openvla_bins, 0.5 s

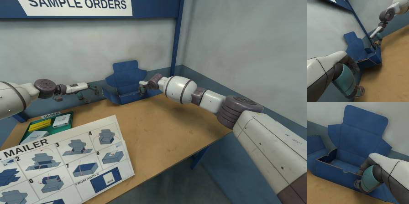R -109 -67 872, -32 67 67, -36 -74 57, 0, tips 21 47 152, 29 64 154, 7 64 154. L -449 -36 757, 23 51 83, -56 76 -32, 54, tips 21 -21 153, 30 -96 155, 6 -95 155. Base. Head 3 40. Camera 567, 0 -77 -64

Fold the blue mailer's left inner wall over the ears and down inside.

129 130 126 128 128 128 0 128 128 128 128 128 128 128 128 128 136 136 140 136 132 123 117 128 128 128 128 128 128 128 128 128 128 128 128 128 128
